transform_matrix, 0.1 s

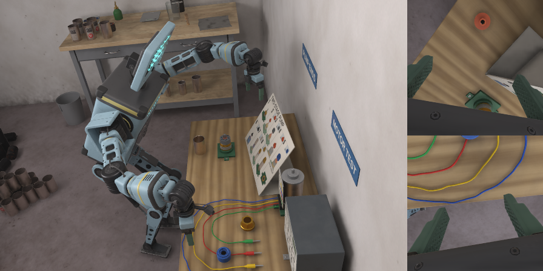R 519 -630 154, 0 0 -100, 33 -95 0, 76. L 635 236 216, 1 0 -100, 66 -75 0, 110. Base. Camera 899 -1418 1256, -26 75 -61, 96 24 -12
right matrix: 0.946 0.325 -0.005 0.519 0.325 -0.946 0.003 -0.630 -0.003 -0.004 -1.000 0.154; gripper: 0.076
left matrix: 0.750 0.662 0.006 0.635 0.662 -0.750 0.000 0.236 0.005 0.004 -1.000 0.216; gripper: 0.110
base: 0.000 0.000 0.000

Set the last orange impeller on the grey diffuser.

right matrix: 0.945 0.326 -0.011 0.523 0.326 -0.945 0.003 -0.630 -0.009 -0.007 -1.000 0.151
left matrix: 0.750 0.662 0.000 0.639 0.662 -0.750 0.001 0.236 0.000 -0.001 -1.000 0.213
base: 0.037 -0.014 0.047
